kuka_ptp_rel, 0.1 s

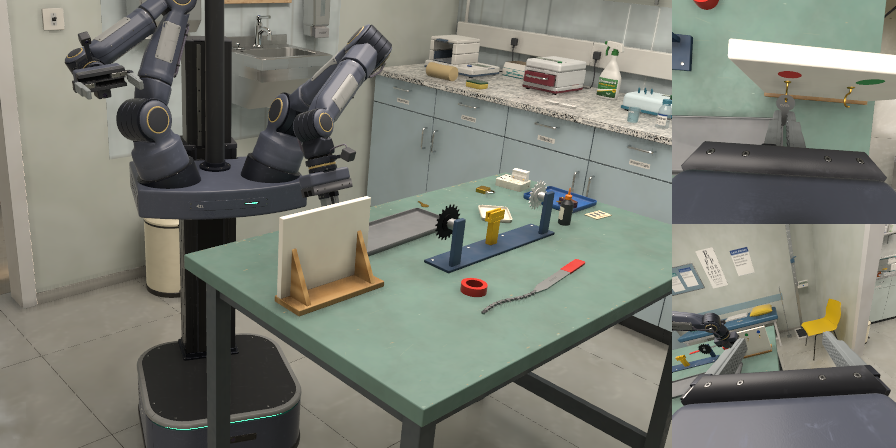R joints 57 -45 -22 145 67 81 67, 252 -284 361, 96 27 -7, 26 -96 -12, 110. L joints 9 43 33 95 107 -57 80, 568 155 116, 37 15 -92, 37 -93 0, 7. Torso joints 540. Base. Camera 2004 -383 712, -87 33 -36, 33 94 6

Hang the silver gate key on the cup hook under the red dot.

L: PTP_REL {A1 -1.32, A2 -0.29, A3 -1.77, A4 2.33, A5 -4.87, A6 1.32, A7 5.23}
L: GRIP(0.0)
